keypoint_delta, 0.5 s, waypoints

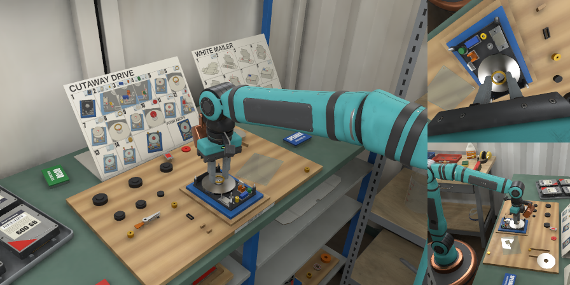R 20 580 805, 0 100 0, -88 0 -48, 31. Base. Camera 647, 1 51 86, 100 -1 0

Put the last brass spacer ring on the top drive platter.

R500507500495499497505499503 B500500500
